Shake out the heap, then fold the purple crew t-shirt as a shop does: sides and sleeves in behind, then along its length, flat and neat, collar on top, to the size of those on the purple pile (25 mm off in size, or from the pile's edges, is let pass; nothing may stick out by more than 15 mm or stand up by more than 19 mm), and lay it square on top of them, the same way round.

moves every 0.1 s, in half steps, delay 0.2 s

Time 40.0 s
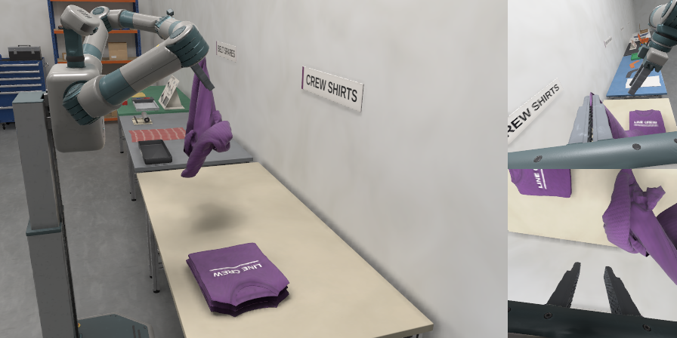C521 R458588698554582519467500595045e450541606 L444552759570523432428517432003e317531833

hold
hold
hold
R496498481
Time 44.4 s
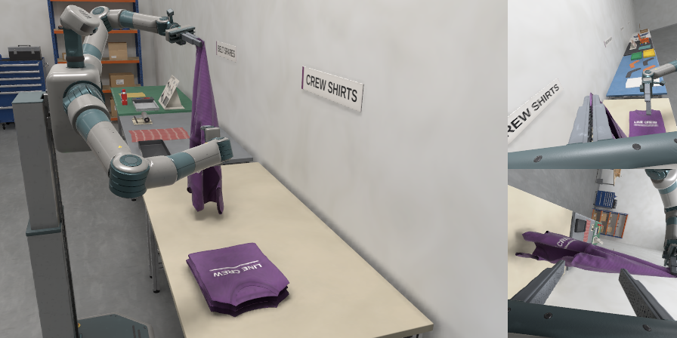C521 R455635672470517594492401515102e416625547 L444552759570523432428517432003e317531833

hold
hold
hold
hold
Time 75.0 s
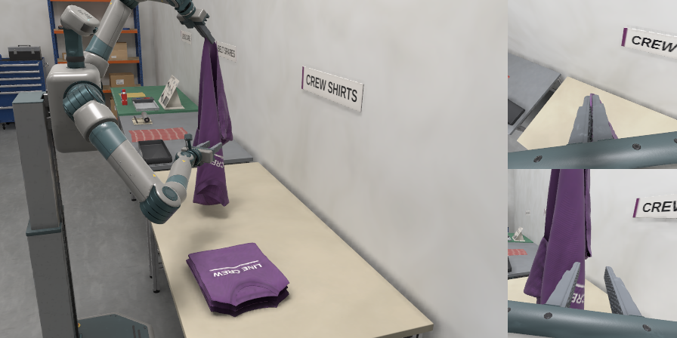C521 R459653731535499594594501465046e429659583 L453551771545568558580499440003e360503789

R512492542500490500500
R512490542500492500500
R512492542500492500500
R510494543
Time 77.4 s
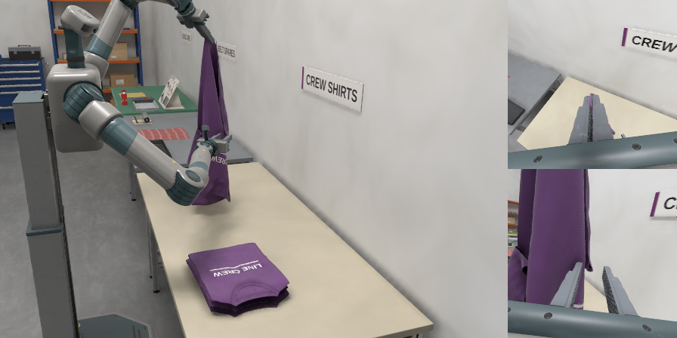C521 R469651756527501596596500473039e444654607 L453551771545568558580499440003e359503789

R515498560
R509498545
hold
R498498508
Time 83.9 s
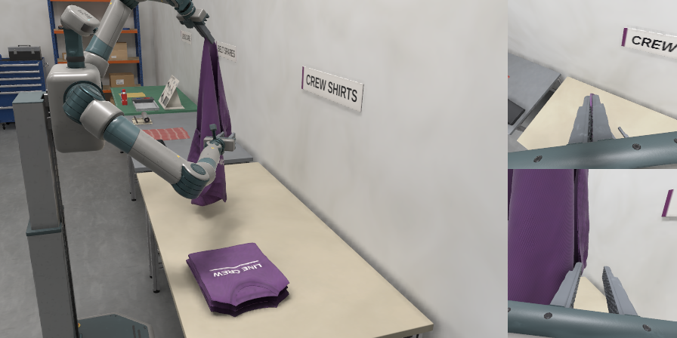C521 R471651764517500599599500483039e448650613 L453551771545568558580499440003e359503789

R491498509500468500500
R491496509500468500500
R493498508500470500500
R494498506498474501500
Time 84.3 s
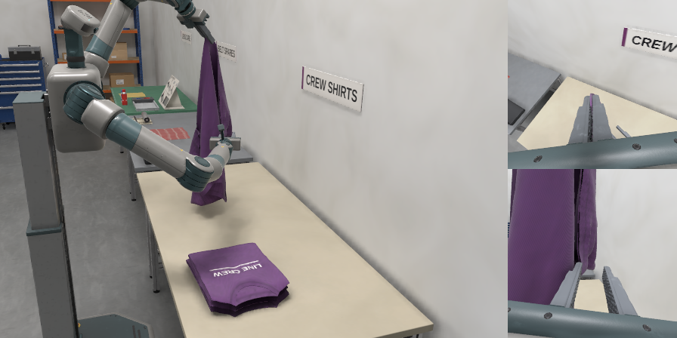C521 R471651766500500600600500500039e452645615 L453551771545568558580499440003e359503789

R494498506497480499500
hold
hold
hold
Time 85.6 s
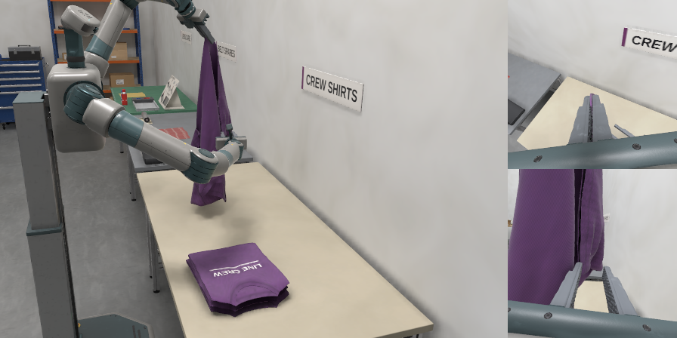C521 R470652767484501599599500516039e455640620 L453551771545568558580499440003e359503789

R490530499e488524507
R490526499e490520506
R490520499e492516507
Re497510506
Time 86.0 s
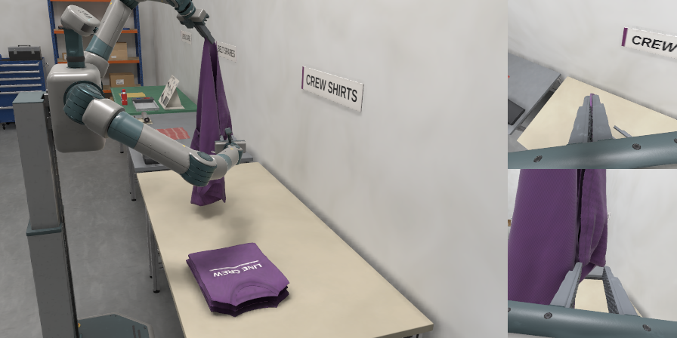C521 R469657767484501599599500516039e454643620 L453551771545568558580499440003e359503789

hold
hold
hold
hold
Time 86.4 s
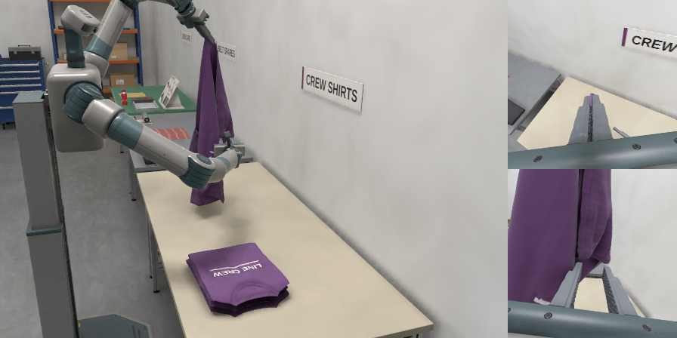C521 R468659767484501599599500516039e453645620 L453551771545568558580499440003e359503789

hold
hold
hold
hold
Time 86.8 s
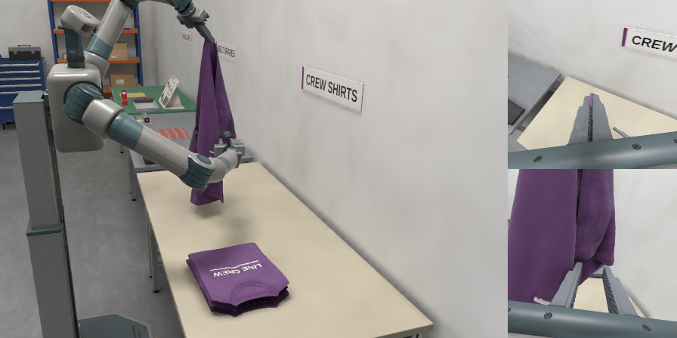C521 R468659767484501599599500516039e453645620 L453551771545568558580499440003e359503789

hold
hold
hold
hold
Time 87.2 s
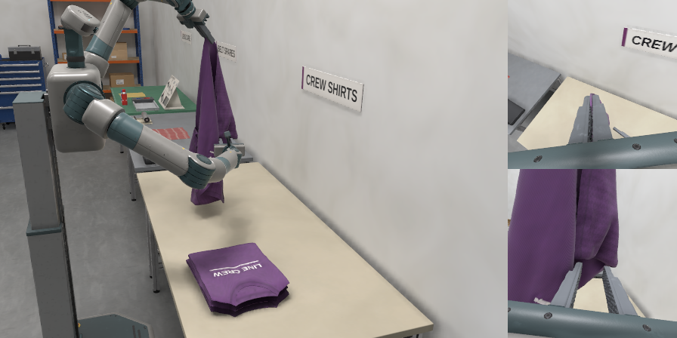C521 R468659767484501599599500516039e453645620 L453551771545568558580499440003e359503789

hold
hold
hold
hold
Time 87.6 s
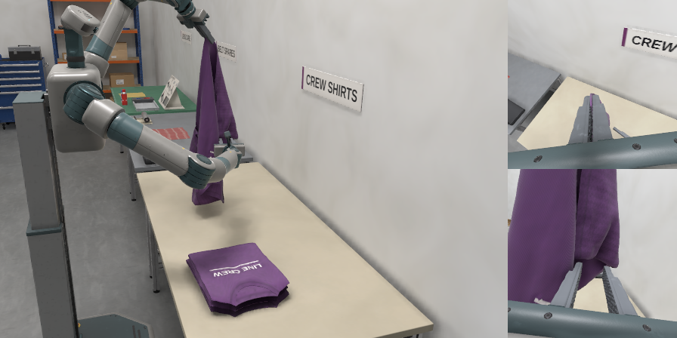C521 R468659767484501599599500516039e453645620 L453551771545568558580499440003e359503789

hold
hold
hold
hold
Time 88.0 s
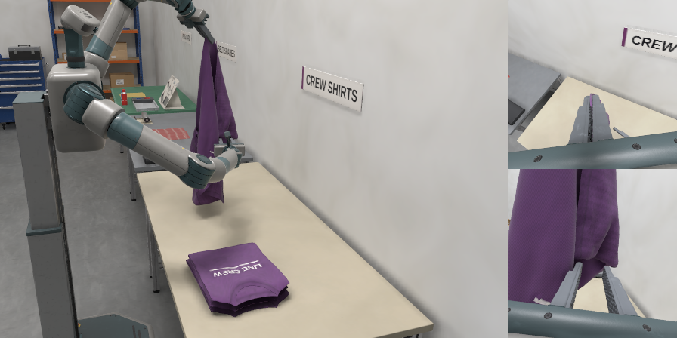C521 R468659767484501599599500516039e453645620 L453551771545568558580499440003e359503789

hold
hold
hold
hold
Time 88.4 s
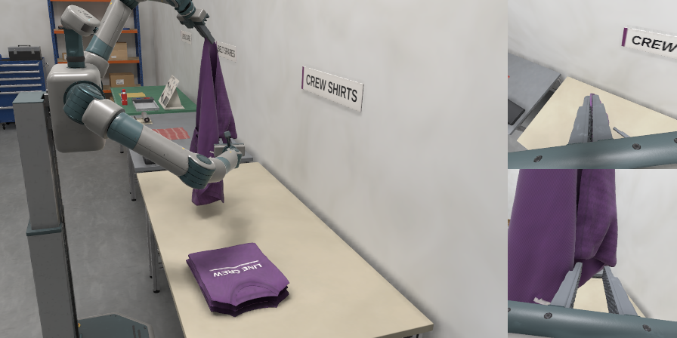C521 R468659767484501599599500516039e453645620 L453551771545568558580499440003e359503789

hold
hold
hold
hold
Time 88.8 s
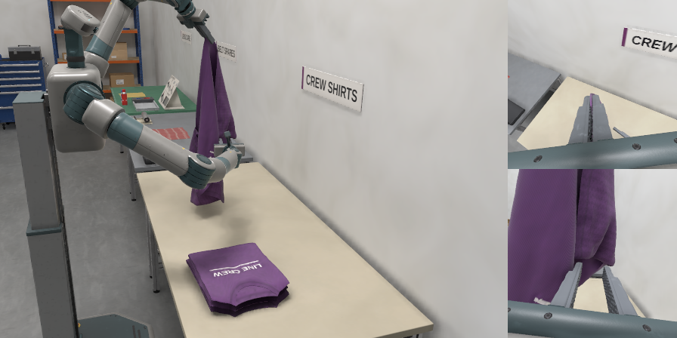C521 R468659767484501599599500516039e453645620 L453551771545568558580499440003e359503789

hold
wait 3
R502502492
R509506483
R518512471
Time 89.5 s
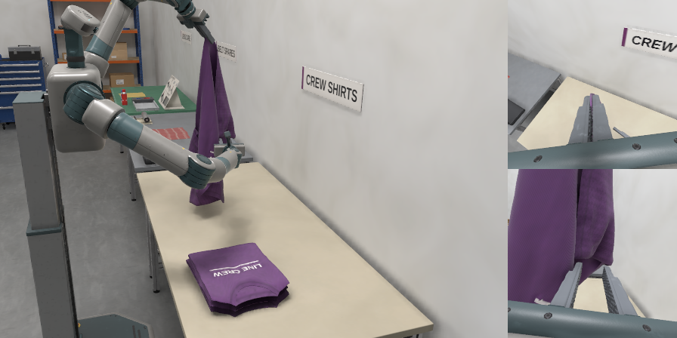C521 R468659767484501599599500516039e453645620 L453551771545568558580499440003e359503789

R523514464503500501503
R523516462513498502503
R519516464524496505500
R510516469533494507500
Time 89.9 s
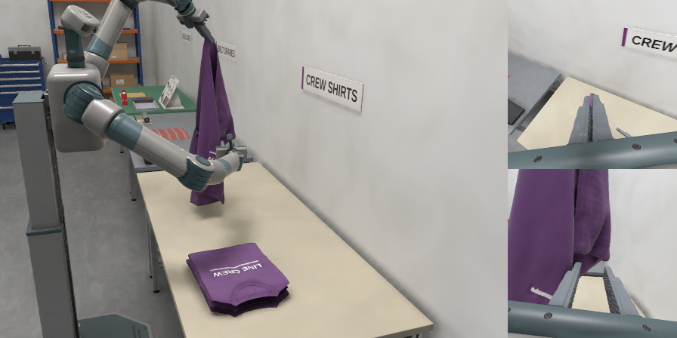C521 R471661762484500599599500516042e452645618 L453551771545568558580499440003e359503789

R509514472539494508500e447580536
R506512474542494509500e449574549
R505512472543496508500e452564559
R505512472543496508500e456556568
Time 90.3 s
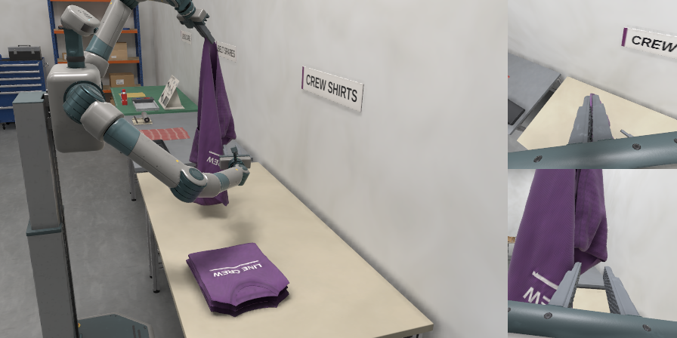C521 R474664757481483597598501519042e445656619 L453551771545568558580499440003e359503789

R505514472542496509503
R505514472540496510500
R504512475537496509500
R503508477532496508500
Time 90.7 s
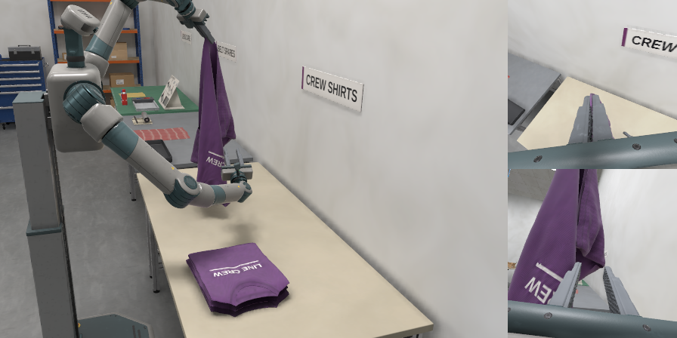C521 R475667753480460589598500522042e438666628 L453551771545568558580499440003e359503789

R502506483525496504500
R499502489
hold
R498498497503500501500
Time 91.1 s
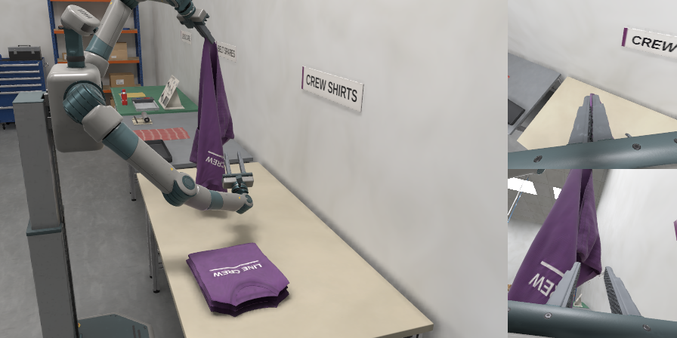C521 R476669749480444581597500524045e434669641 L453551771545568558580499440003e359503789

hold
hold
hold
hold
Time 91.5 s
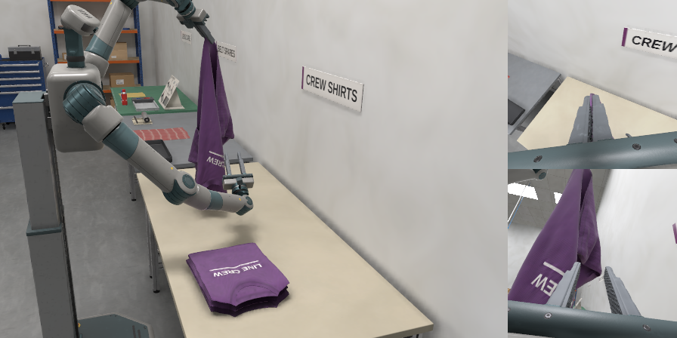C521 R476669749480442579597500525045e433669644 L453551771545568558580499440003e359503789

hold
hold
hold
hold
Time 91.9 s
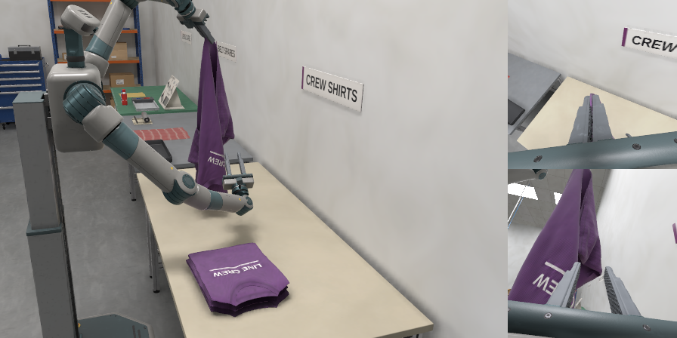C521 R476669749480442579597500525045e433669644 L453551771545568558580499440003e359503789

hold
hold
hold
hold
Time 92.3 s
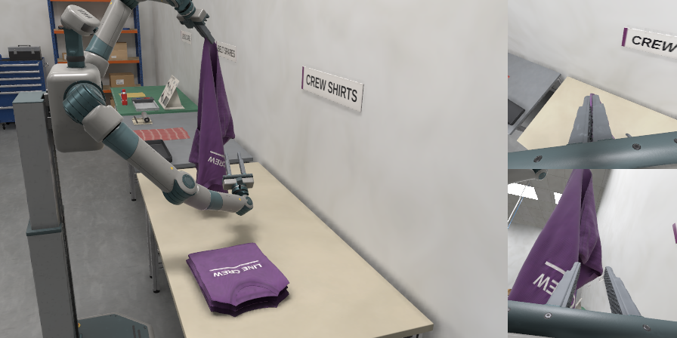C521 R476669749480442579597500525045e433669644 L453551771545568558580499440003e359503789

hold
hold
hold
hold
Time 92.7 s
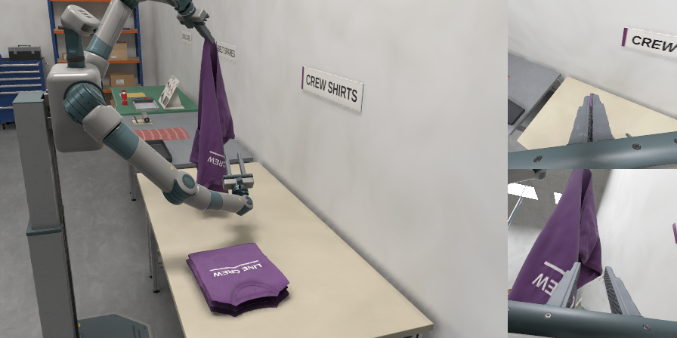C521 R476669749480442579597500525045e433669644 L453551771545568558580499440003e359503789

hold
hold
hold
hold
hold
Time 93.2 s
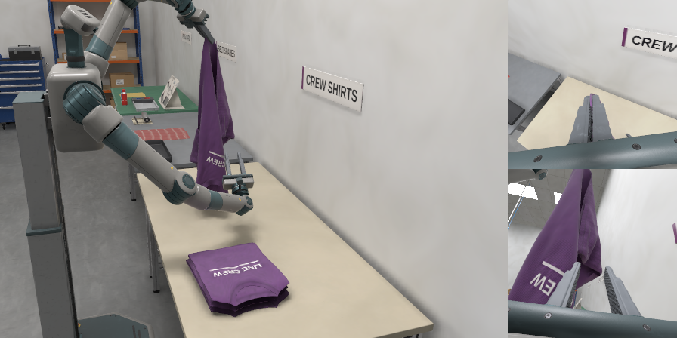C521 R476669749480442579597500525045e433669644 L453551771545568558580499440003e359503789

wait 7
R496496497
Re504504500 Le502506495
Re505512493 L497496499e501514493
R497496499e507520487 Le500522491
R497494499e506528483 Le501528493
Re509532479 Le500532491
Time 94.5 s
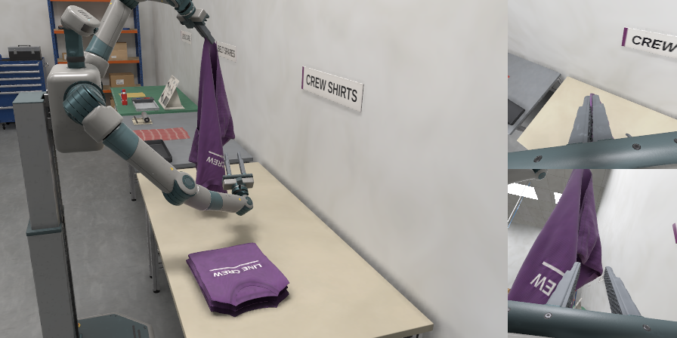C521 R476669749480442579597500525045e434670643 L453551771545568558580499440003e359503788

Re510536476 L496496497e499538489
Re510540476 Le498542488
Re511542475 Le499546487
Re511544478 Le500548484
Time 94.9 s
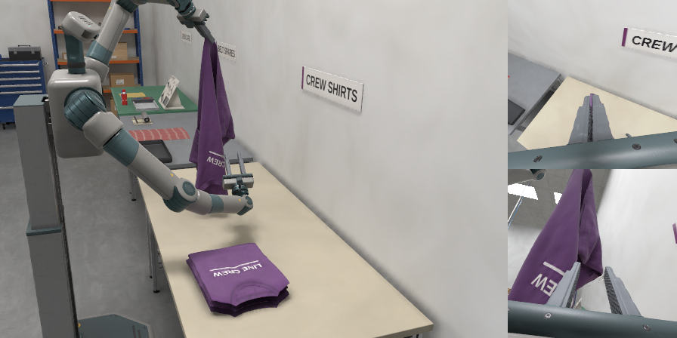C521 R476669749480442579597500525045e434675639 L453551771545568558580499440003e358508787

Re511544478 Le500548484
Re512544480 L497496499502500499500e502548483
Re513542482 Le502548483
Re512542484 Le504548482
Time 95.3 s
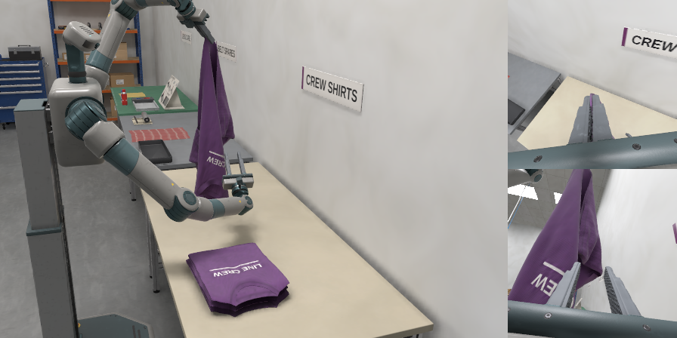C521 R476669749480443579597500525045e436683634 L453551771545568558580498440003e357515785

Re513540486 Le504548482
Re512538489 Le505546481
R497498499e513534490 L497500499e505542481
Re510528492 Le505536484
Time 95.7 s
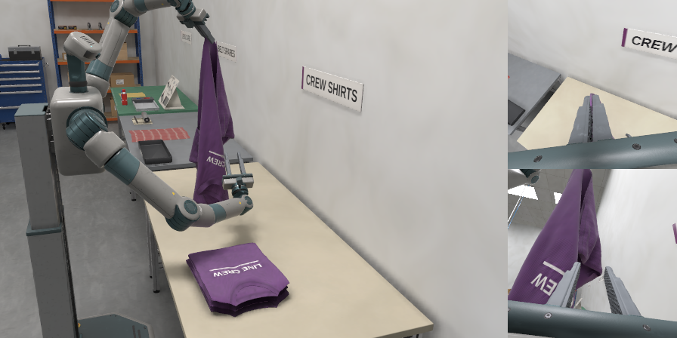C521 R476669749480443579597500525045e438690630 L453550771545568558580499440003e356523782

Re509522495 Le505530488
hold
Re504510503 Le506516494
L496498500
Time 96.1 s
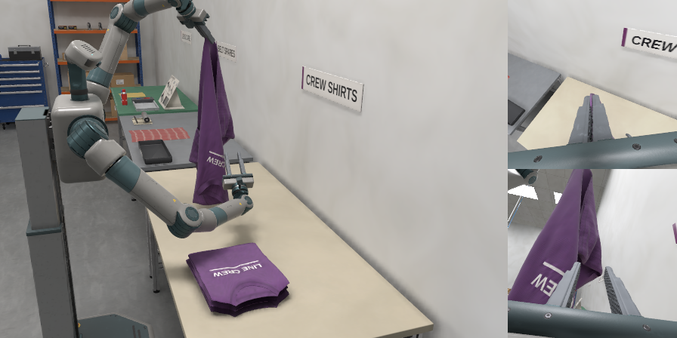C521 R476669749480443579597500525045e439695628 L454551771545568558580499440003e356528780

hold
hold
hold
hold
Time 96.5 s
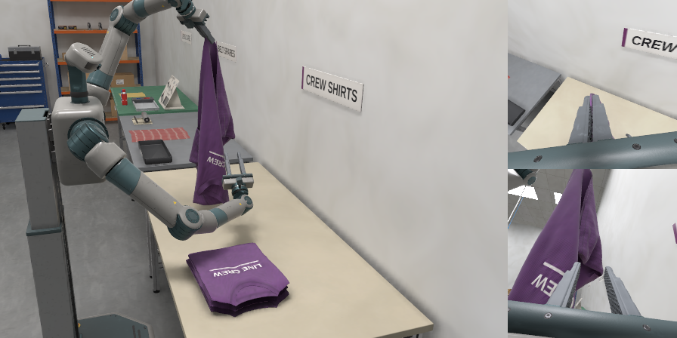C521 R476669749480442579597500525045e440696627 L453551771545568558580499440003e356530779

R494496506500496500500
R492494514500492500497
R490488526500484500500
R485484536499480498500
R485482543499476498497
R483482544499474498495
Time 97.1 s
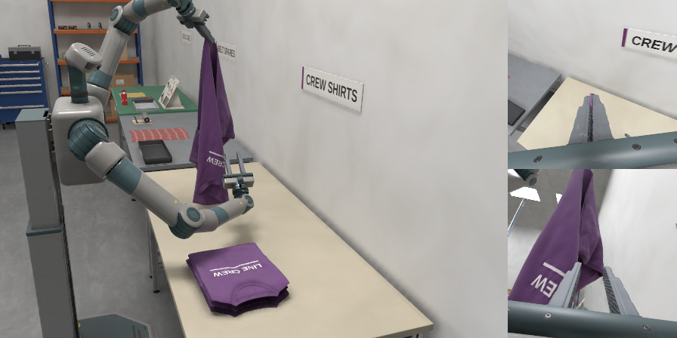C521 R476668750477442578596500528042e441695630 L453551771545568558580499440003e356530779

R483480544500474500500
R483480544500474500500 L495498498
R484482537500478500500
R488486527499482498500
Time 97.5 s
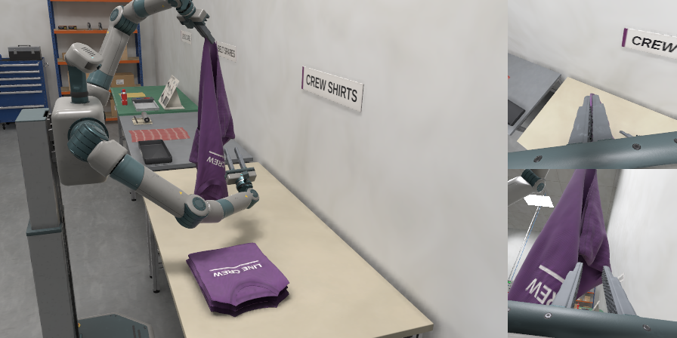C521 R474666757466443574591500541037e445690641 L454551771545568558580499440003e356530779

R491492517
hold
hold
hold
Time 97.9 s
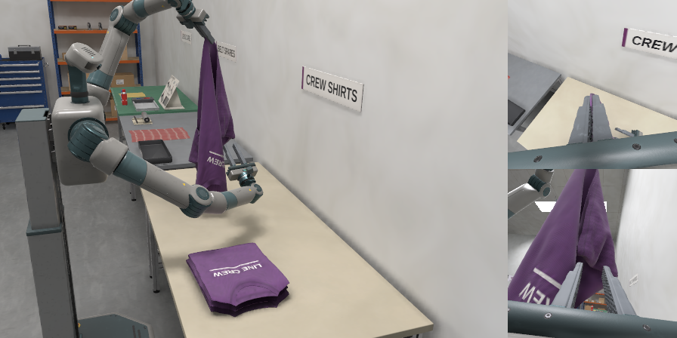C521 R472663763458443570586500551037e446685651 L453551772545568558580499440003e356530779

hold
hold
hold
hold
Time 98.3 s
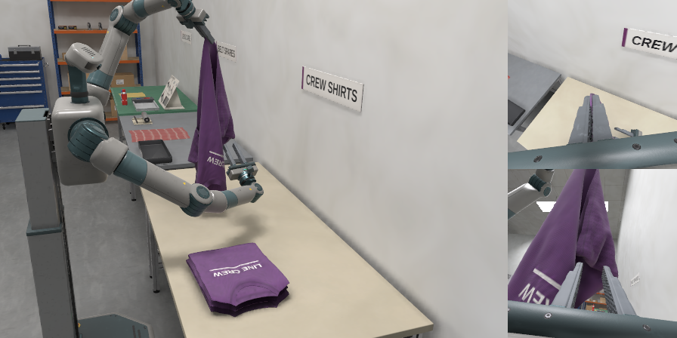C521 R472663763457443570586500552037e447684652 L453551771545568558580499440003e356530779

hold
hold
hold
hold
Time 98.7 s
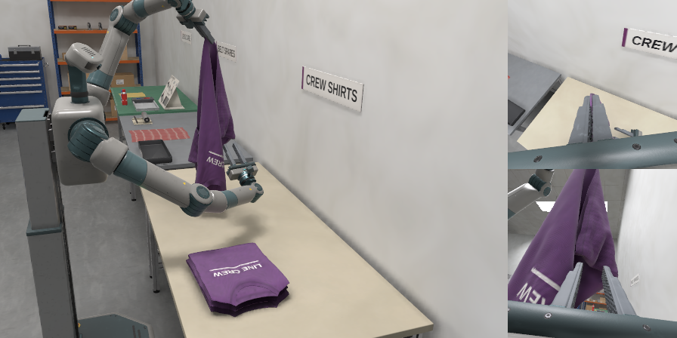C521 R472663763457443570586500552037e447684652 L453551771545568558580499440003e356530779

hold
hold
hold
hold
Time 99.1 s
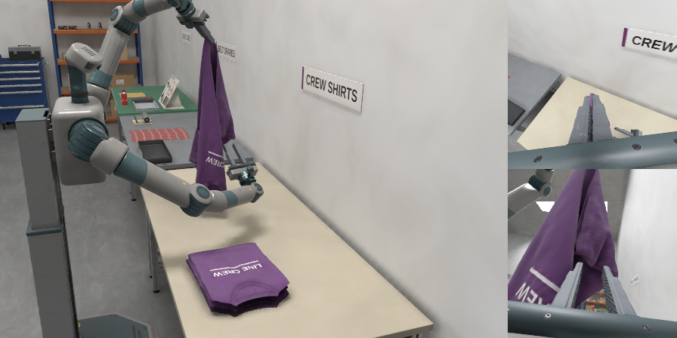C521 R472663763457443570586500552037e447684652 L453551771545568558580499440003e356530779

hold
hold
hold
hold
hold
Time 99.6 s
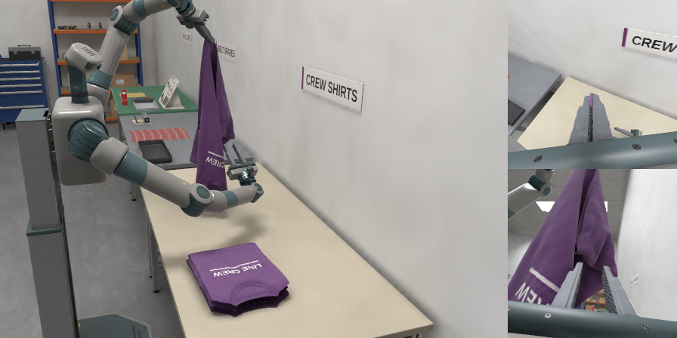C521 R472663763457443570586500552037e447684652 L453551771545568558580499440003e356530779

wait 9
R493494504
R489490509
R480484518
R474482524
R470478528
R470476528
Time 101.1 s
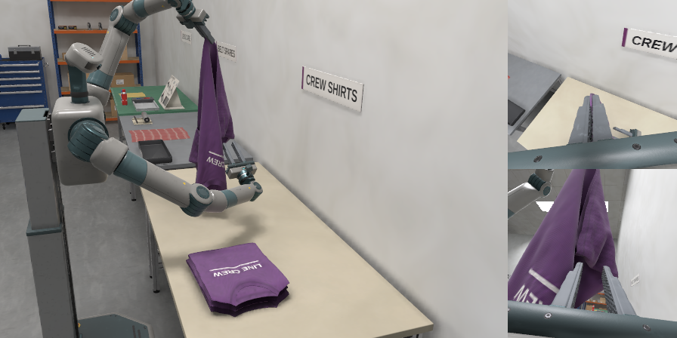C521 R470662765457443570586500552037e446684652 L453551771545568558580499440003e356530779

R473472529e502494515
R474470528e503490514
R478466526
R480464522
